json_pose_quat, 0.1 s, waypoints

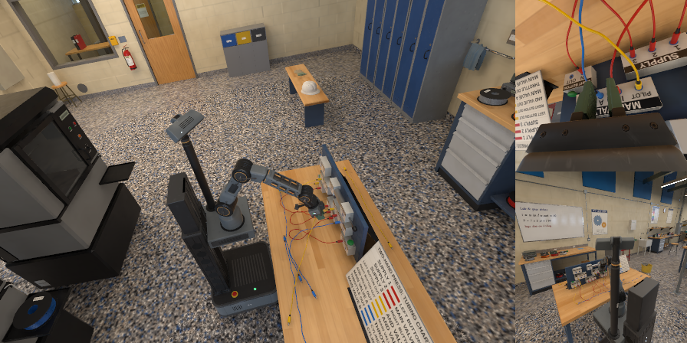R 557 -216 187, 38 -12 -92, 32 95 1, 20. Base. Camera 216 -1064 1327, 4 76 -65, 97 -19 -15
{"arm": {"position": [0.557, -0.216, 0.187], "rotation": [0.202, 0.158, 0.966, -0.030], "gripper": 0.020}, "base": [0.000, 0.000, 0.000]}

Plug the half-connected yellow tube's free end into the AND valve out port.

{"arm": {"position": [0.515, -0.251, 0.183], "rotation": [0.198, 0.237, 0.950, -0.048]}, "base": [0.000, 0.000, 0.001]}
